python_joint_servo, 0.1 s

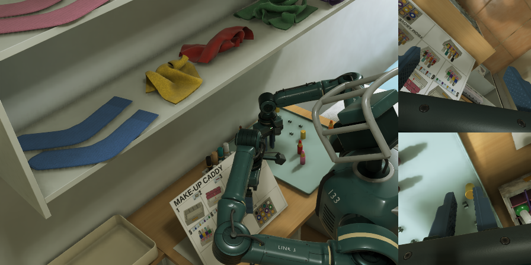R joints 50 90 -59 103 87 -80 59, 364 -494 135, 1 -1 -100, 72 69 0, 23. L joints 101 9 -75 100 -76 104 -86, 351 -33 330, 0 0 -100, 0 100 0, 110. Torso joints 403. Base. Camera 156 968 1362, 25 -75 -61, -97 -23 -12
right.servo_j([0.865, 1.569, -1.038, 1.790, 1.524, -1.398, 1.031])
right.gripper.move(0.023)
left.servo_j([1.763, 0.158, -1.318, 1.746, -1.327, 1.811, -1.499])
left.gripper.move(0.110)
torso.move(0.403)
base.move(0.000, 0.000, 0.000)

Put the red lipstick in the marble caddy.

right.servo_j([0.881, 1.746, -1.165, 1.950, 1.573, -1.275, 1.139])
